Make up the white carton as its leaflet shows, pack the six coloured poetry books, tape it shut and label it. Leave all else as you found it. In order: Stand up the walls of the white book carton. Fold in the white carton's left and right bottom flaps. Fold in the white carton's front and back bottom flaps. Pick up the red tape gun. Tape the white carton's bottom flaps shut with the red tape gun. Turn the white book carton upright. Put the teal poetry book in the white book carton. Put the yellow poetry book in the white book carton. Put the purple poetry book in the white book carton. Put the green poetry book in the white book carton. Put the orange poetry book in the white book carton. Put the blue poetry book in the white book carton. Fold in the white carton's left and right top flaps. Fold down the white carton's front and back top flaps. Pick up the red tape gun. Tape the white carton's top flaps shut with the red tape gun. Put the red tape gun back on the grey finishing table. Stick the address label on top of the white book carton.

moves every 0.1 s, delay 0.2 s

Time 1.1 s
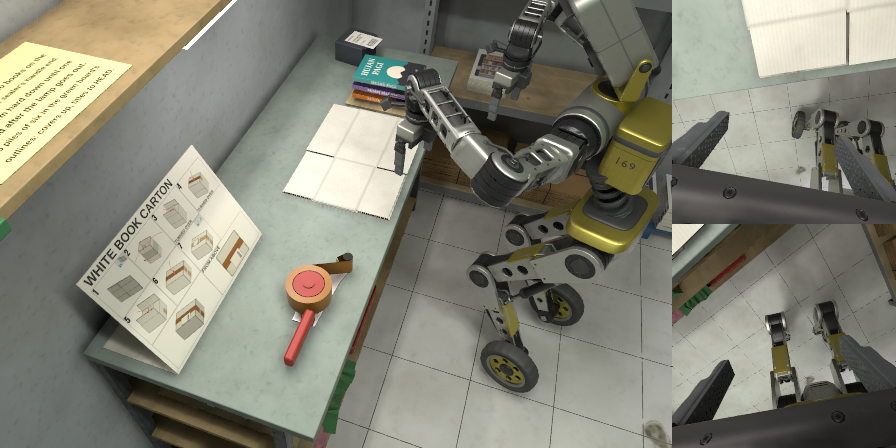C549 R613723549500600500567500574110e649678611 L547725498500600500567500575110e576678433

hold
R500498500 L500498500
R500493500e500494500 L500494500e500494500
R500487500e500487500 L500487500e500487500
R500482500e500482500 L500482500e500482500
R500478500e500479500 L500477500e500479500
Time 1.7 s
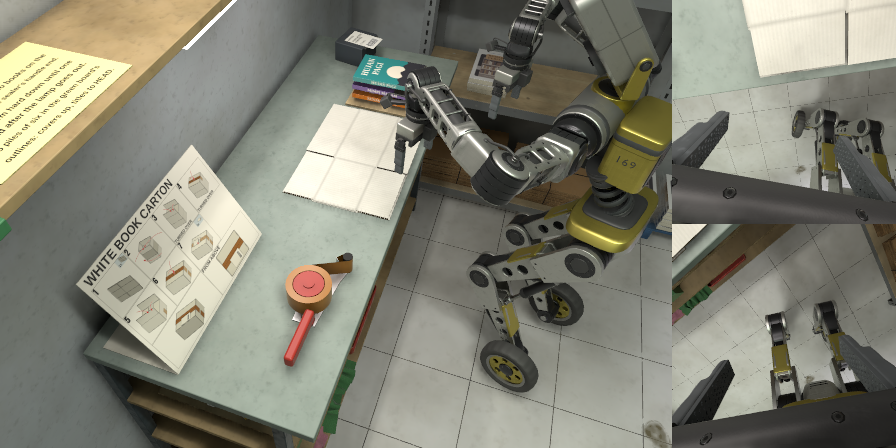C549 R613720549500600500567500574110e649675611 L547721498500600500567500575110e576675433

R500475500e500477499 L500474500e501476501
R500477500e500478500 L500477500e501478500
R500480500e500480500 L500480500e500480500
R500481500e500480500 L500481500e500480500
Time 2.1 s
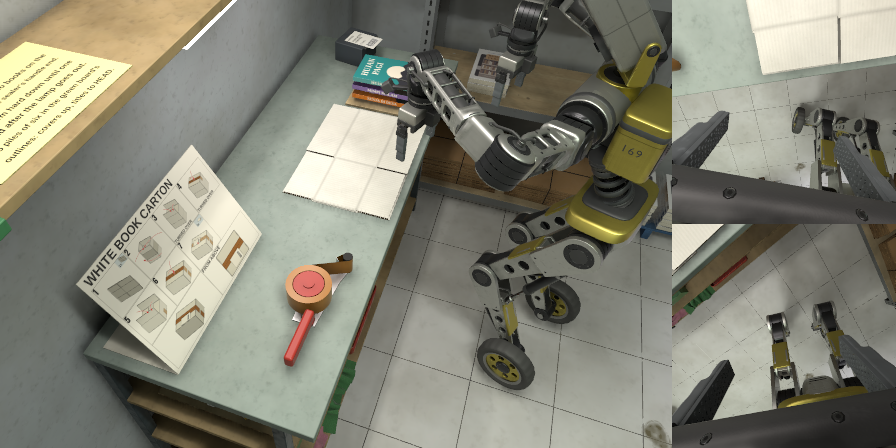C549 R613711549500600500567500574110e649668610 L547712498500600500567500575110e577667433

R500481500e500480500 L500481500e500480500
R500480500e500480500 L500480500e500480500
R500480500e500480500 L500480500e500480500
R500480500e500480500 L500481500e500480500
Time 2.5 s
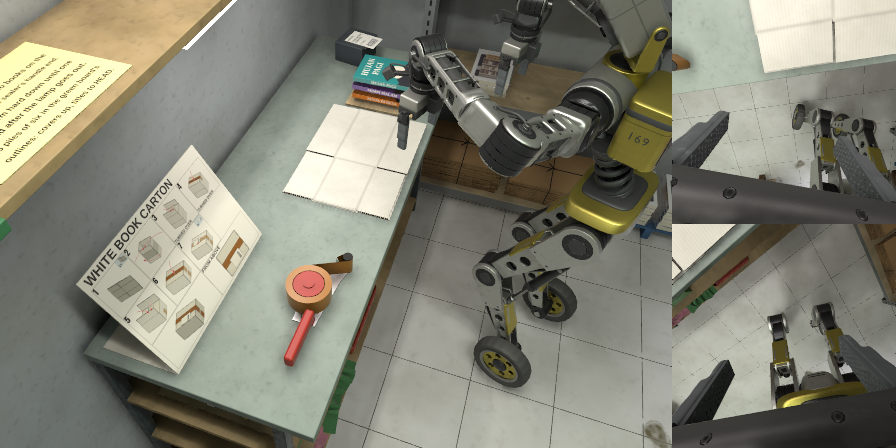C549 R613701549500600500567500574110e649656610 L547702498500600500567500575110e577656433

R500480500e500480500 L500480500e500480500
R500480500e500480500 L500480500e500480500
R500480500e500480500 L500480500e500480500
R500481500e500481500 L500481500e500481500
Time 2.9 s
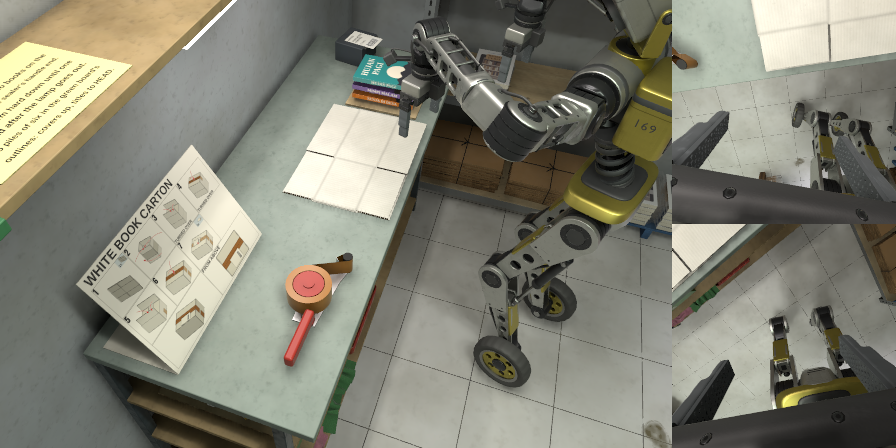C549 R613693549500600500567500574110e649650610 L547694498500600500567500575110e577649433

R500483500e500482500 L500482500e499482500
R500487500e499483501 L500487500e499484499
R500493500e499490501 L500493500e499490499
hold
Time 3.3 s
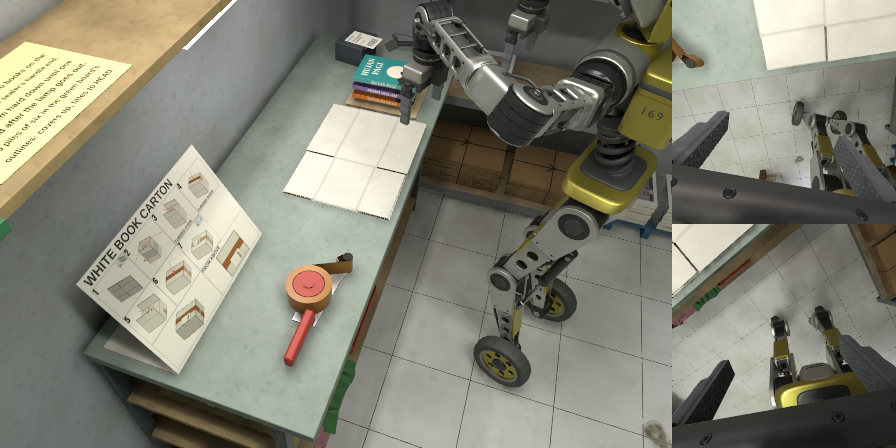C549 R613685549500600500567500574110e649641610 L547686498500600500567500575110e577640433

hold
hold
L500499500
hold
B500500502
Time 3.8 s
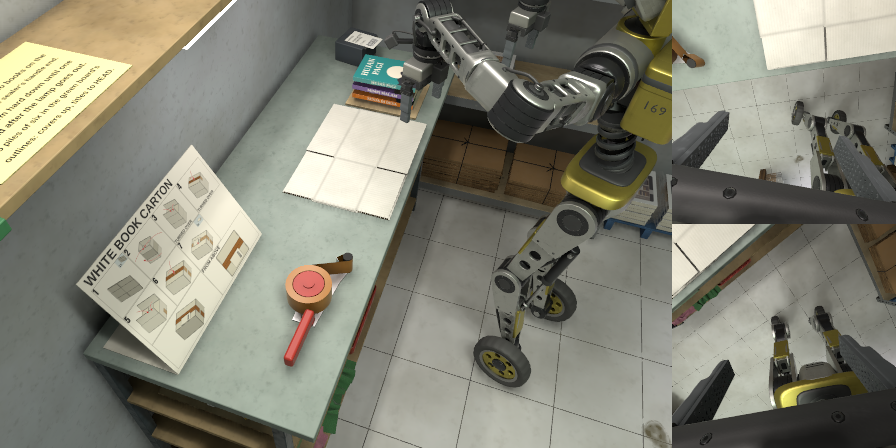C549 R613684549500600500567500574110e649639611 L547685498500600500567500575110e576638433

B500500507
B500500515
B500500524
L500500499 B500500531
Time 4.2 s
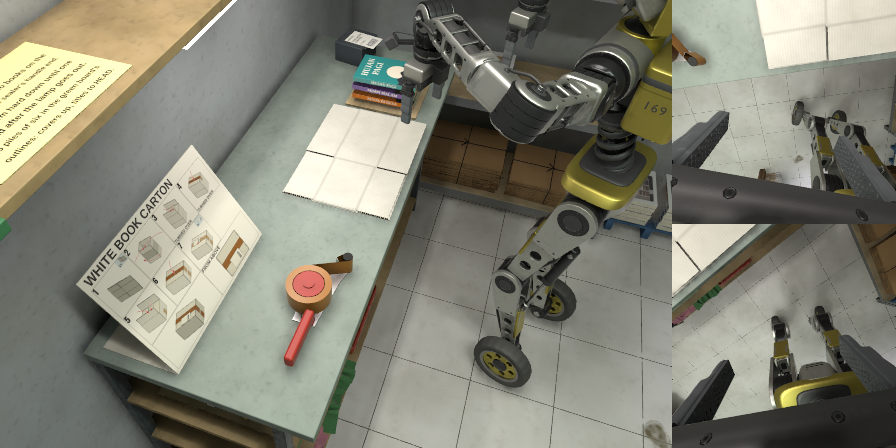C549 R612684548500600500565500576110e647639610 L548685495500600500565500576110e578638430

B499500538
B499500545
B500500552
L500500499 B500500558
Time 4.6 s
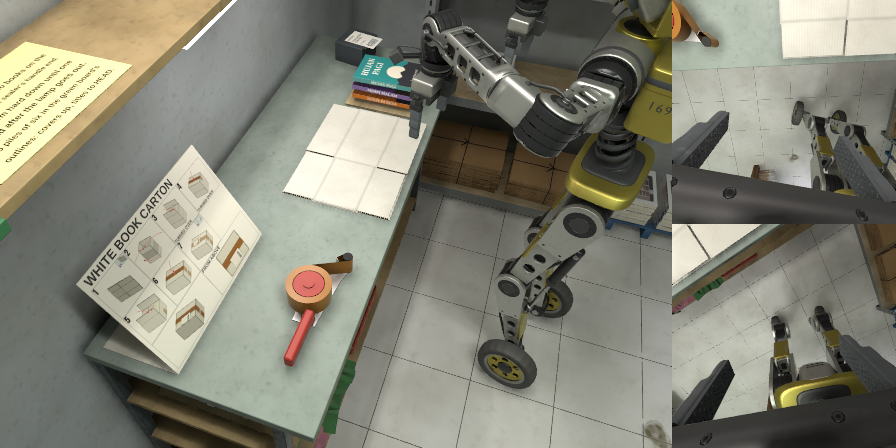C549 R609684542500600500557500582110e640639608 L550685483500600500557500582110e585638423

B499500563
R500500499 B499500568
B499500572
B500500575
